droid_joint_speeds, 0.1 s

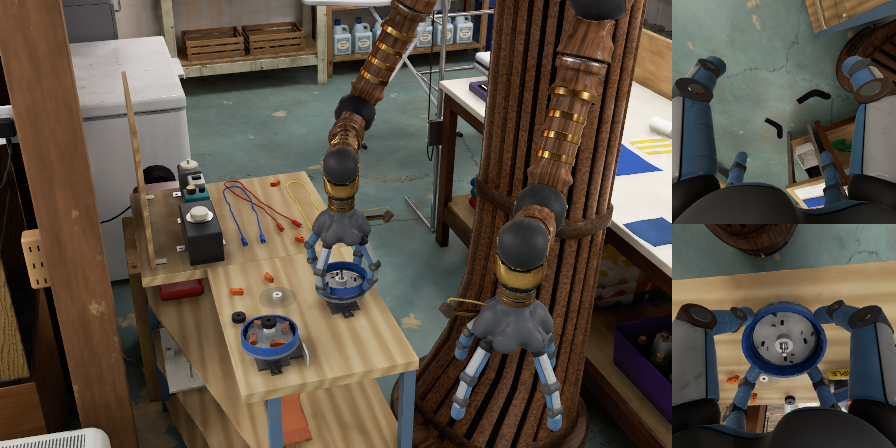R joints 42 26 -89 101 27 -101 30, 527 -28 80, 0 0 -100, 93 37 0, 115, tips 0 -67 179, 68 0 179, 0 68 179, -68 0 179. L joints 17 21 18 95 -7 -116 53, 586 542 178, 0 0 -100, 0 -100 0, 195, tips 0 110 179, 110 0 179, 0 -110 179, -110 0 179. Torso joints 596. Base. Camera 1429 1243 1089, -50 -72 -49, -82 58 -1

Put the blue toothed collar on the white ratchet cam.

[0.02, -0.01, -0.02, -0.04, -0.02, 0.05, -0.02, 0.49, 0.000, 0.000, 0.000, 0.000, 0.000, 0.000, 0.000, 0.000, 0.000, 0.000, 0.000, 0.000, 0.00, 0.00, 0.00, 0.00, 0.00, 0.00, 0.00, 0.00, 0.000, 0.000, 0.000, 0.000, 0.000, 0.000, 0.000, 0.000, 0.000, 0.000, 0.000, 0.000, 0.000, 0.000, 0.000, 0.00]
